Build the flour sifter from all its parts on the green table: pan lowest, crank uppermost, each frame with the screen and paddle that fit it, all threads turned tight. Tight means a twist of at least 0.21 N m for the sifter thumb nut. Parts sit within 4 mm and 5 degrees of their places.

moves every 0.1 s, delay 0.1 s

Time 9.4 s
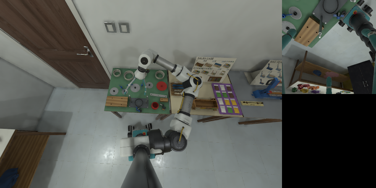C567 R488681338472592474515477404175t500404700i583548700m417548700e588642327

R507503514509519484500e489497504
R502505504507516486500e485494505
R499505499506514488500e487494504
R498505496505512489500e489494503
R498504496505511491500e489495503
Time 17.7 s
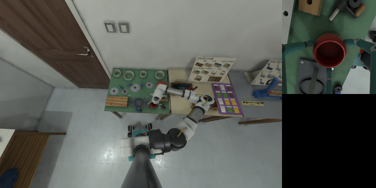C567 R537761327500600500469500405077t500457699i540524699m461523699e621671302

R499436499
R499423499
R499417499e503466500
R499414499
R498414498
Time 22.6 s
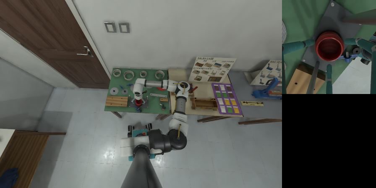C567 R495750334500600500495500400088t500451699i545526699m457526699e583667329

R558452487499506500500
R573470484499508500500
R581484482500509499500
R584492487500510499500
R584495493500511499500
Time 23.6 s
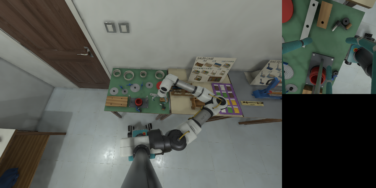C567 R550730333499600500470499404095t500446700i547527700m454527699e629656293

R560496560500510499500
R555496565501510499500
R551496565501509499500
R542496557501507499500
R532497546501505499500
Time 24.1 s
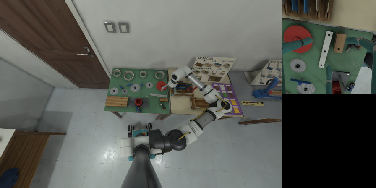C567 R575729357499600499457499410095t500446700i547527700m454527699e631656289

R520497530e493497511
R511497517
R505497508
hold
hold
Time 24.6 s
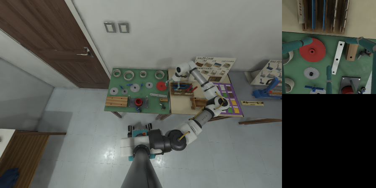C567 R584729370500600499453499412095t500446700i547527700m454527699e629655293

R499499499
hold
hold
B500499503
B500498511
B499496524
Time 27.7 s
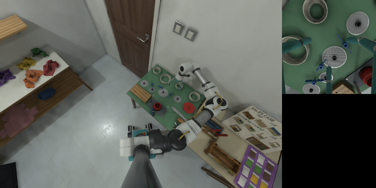C567 R597736377500600499454499411099t500444700i548528700m451528699e628657294

R554529526
R542522520
R526513512
R515506507
R507502503
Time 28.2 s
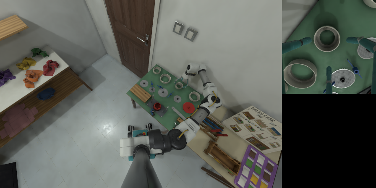C567 R618748387499600499454499411099t500444700i548528700m451528699e624662299

hold
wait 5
R498498499
hold
hold
R499514499
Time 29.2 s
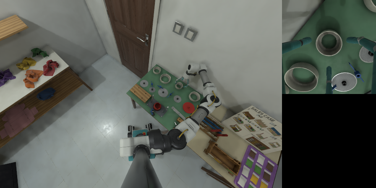C567 R620749389500600500454500411099t500444700i548528700m451528699e623663299

R500529499
R500538499
R500535499
R500525498
R499516498
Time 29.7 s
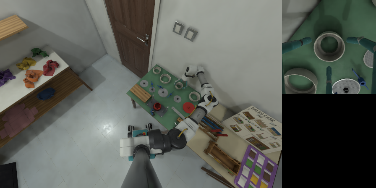C567 R620759389500600500454499411100t500444700i548528700m451528699e622667301

hold
hold
hold
hold
Rt500503500i498499500m503499500
Rt500508500i493496500m507496500
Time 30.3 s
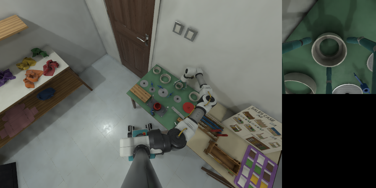C567 R620763389500600500454500411099t500444700i548528700m451528699e621669301

Rt500512500i490494500m511494500
Rt500511500i490494500m510494500
Rt500504500i495497500m505497500
Rt500513498i482489497m517489497
Rt500524495i469481493m531482493
Rt500529493i463479490m536479490
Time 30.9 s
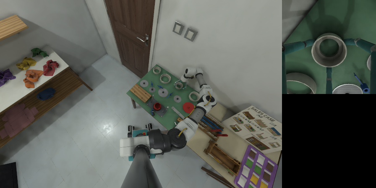C567 R620763389500600500454500411080t500454699i541524700m460524699e621669301

R497496497t500527494
R490483490500501499500t500526495i464478490m536478490
R480468481500502499500
R466457469500503500500e522478474
R455454458500503500500
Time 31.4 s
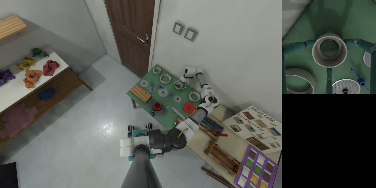C567 R617758385500600500453500412079t500456698i540524699m460524699e623667298

R448456451500504500500
R444457448499505500500
R443457447499506501500
R443457447499506501500
R443458447499506501500
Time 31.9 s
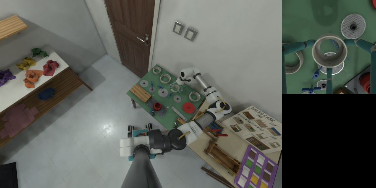C567 R596741367501600501448501415079t500456698i540524699m460524699e633659286

R443458447499507501500i463479490
R443458447498507501500
R443458447498507500500
R443458447498506500500e498488504
R443459447499506500500
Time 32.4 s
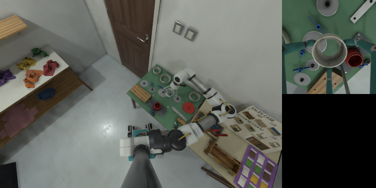C567 R574724346500600501440501420079t500456698i540524699m460524699e635655282

R442461446499506501500
R443469447499506501500
R449495452
R457525460499503500500
R472555473e495516510
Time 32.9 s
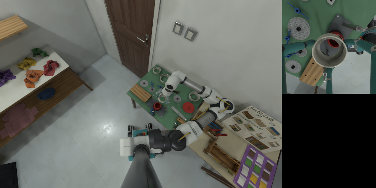C567 R552715327500600501434501425079t500456698i540524699m460524699e632652289

R484569486e497521505
R494566494e502520498
R498553497
R499535498
R499520498
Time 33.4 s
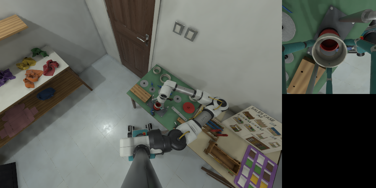C567 R547738321501600500433500426079t500456698i540524699m460524699e630658292

R499509499
hold
hold
hold
R499507499501500499500
R499515498503500497500
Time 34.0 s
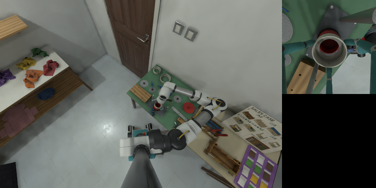C567 R547742321500600500433500426079t500456698i540524699m460524699e630660292

R499519498
R499517498
R499511499
R500508499
hold
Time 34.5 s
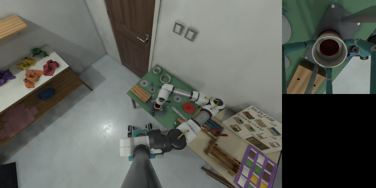C567 R547748321503600503433504426079t500456698i540524699m460524699e629662294

hold
Rt500525496i463480490m537479490
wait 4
R499500499t500513499i481490497m519490497
R499499499t500501500i500500501m500500501
Rt500499500i501500500m499500500
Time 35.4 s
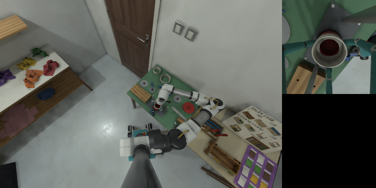C567 R547749321502600502433503426079t500455699i540524699m460524699e629663293

R499495499t500499500i501501500m499501500
R499480499t500498500i501501500m499501500
R499460499t500498500i502501500m499501500
R499440499t500492500i506503500m494503500e506478494
R499427499i505502500m495502500e505473495
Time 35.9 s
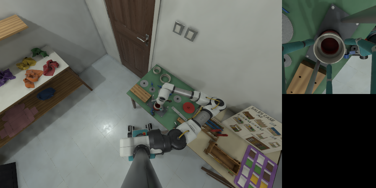C567 R547742321502600503433504426087t500451699i543526700m457526699e629661293

R499420499m497501500
R498417500
R497419508t500500501
R495425520499497500500
R492446540499487500500e483481520
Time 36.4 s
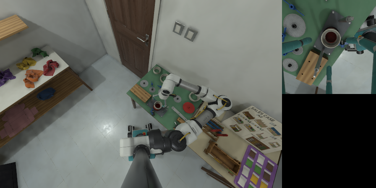C567 R547711323502600503433504426097t500445699i547528700m453528700e629650294

R489470558498476499500e479490527
R487497569498465499500e476499530
R487516571499458499500e474506530
R487530570499455500500
R488539567500454500500
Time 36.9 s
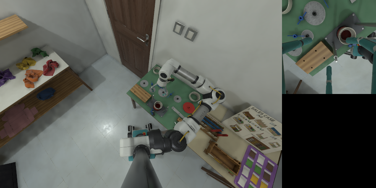C567 R543703346502600501467501406097t500445700i547528700m453528700e620646304

R489547565500456500500
R489552563501459501500
R490556560501463501500
R490558558501466501500
R490559556501468500500
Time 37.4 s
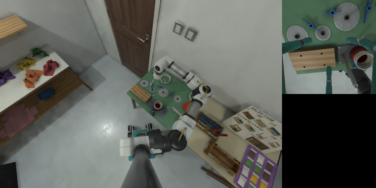C567 R539723372500600499524499403097t500445700i547528700m453528700e608654316

R491558553501471500500
R492550544502476500500
R494539533502483500500
R496525521502489500500
R498514512
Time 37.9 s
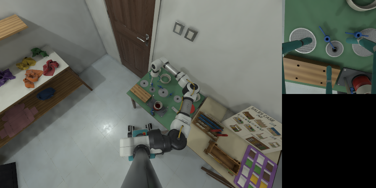C567 R536743391500600499556499417097t500445700i547528700m453528700e595663324

R499507505
R499502501501499500500
hold
R499499499
hold
hold
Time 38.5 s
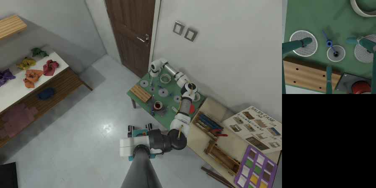C567 R535746393500600500559500419097t500445700i547528700m453528700e592665325

hold
R499507498t500502500i498498500m502498500
R500516498t500508500i493495500m507496500
R500526498t500512500i490494500m510494500
R500529499t500512500i490494500m510494500
R500528498t500512500i490494500m510494500
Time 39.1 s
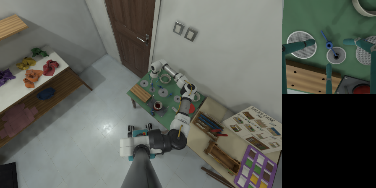C567 R536752393500600500559500419077t500456700i539522700m461522700e592667325

R499523499t500512500i489494500m510494500
R499516498t500513500i489494500m511494500
R499511499t500512500i489494500m511494500
R500506499t500506500i495497500m505498500
R500504499t500503500i496498500m505497500
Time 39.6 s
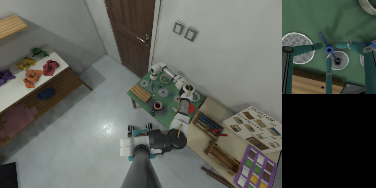C567 R536760393500600500559500419038t500476700i522513700m478513700e591671325

Rt500506498i494497498m506496498
Rt500501500i498499500m502499500
hold
hold
Rt500505500i496498500m504498500
hold
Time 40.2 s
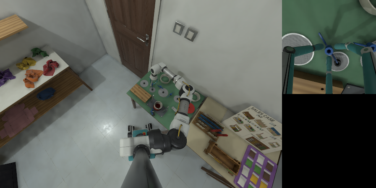C567 R536761393500600500559500419031t500478700i519511699m481511699e591672325

Rt500506500i496497500m504497500
Rt500501500i499499500m501499500
Rt500508497i490494497m510494497
Rt500516494i480489492m520489492
R497490495500498500500t500520492i476486489m524486489
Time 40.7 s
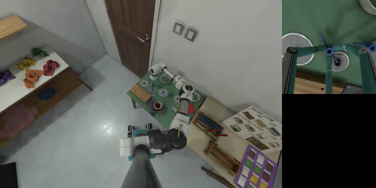C567 R536761393500600500559500419018t500486699i514508699m486508699e591672325

R492475488500494500500t500517494i477487490m522487490
R483465473500484500500t500515495i478487491e511483498
R471466456500472500500i478487490m521488491e514483496
R463476442500461500500e512487496
R459485435500455500500i479487491
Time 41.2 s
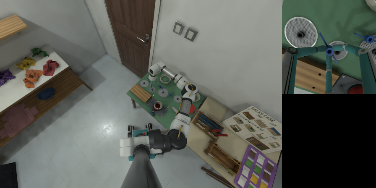C567 R530752384500600501574500432016t500487698i513508699m487507699e594667324

R462491439499458500500
R468493449499467500500
R477495463499477500500
R485497476499487500500
R491498486499493500500
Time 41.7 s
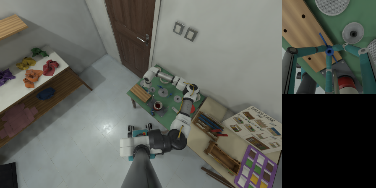C567 R517749364500600501597500475016t500487698i513508699m487507699e596665323

hold
hold
hold
Rt500514495m522489491
hold
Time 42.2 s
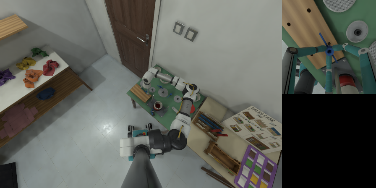C567 R516748361500600500598500479016t500487698i513508699m487507699e595665324

R499501499
R498509499499499497500
R497517500498497494500t500515495i478487490
R496522500
R497521500499498496500
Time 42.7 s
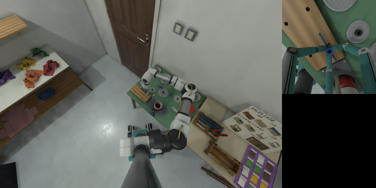C567 R515752361503600498598496481016t500487698i513508699m487508699e593666325

R498515499
R500510499
hold
hold
hold
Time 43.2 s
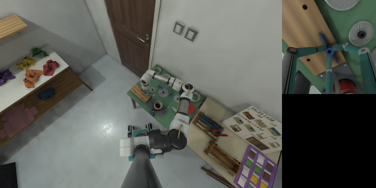C567 R515757361506600498598494482016t500487698i513508699m487508699e590669326

Rt500511497i483490493m517491493
R499499499t500504499i494497498m506497498
R499498499t500499500i501500500m499500500
R499495499t500499500i501501500m499501500
R501483500t500498500i501501500m499501500
R505469503t500498500i502501500m498501500
R519466514501501502500t500495500i504502500m496502500
R535474524501501503500t500495500
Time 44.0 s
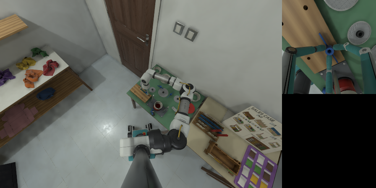C567 R516753362506600498598494482022t500484699i516509699m485509699e591667325

R547491532501502504500t500496500m497501500
R550506534501502504500t500498501
R541513528
R529512521501501502500
R517507512t500499500
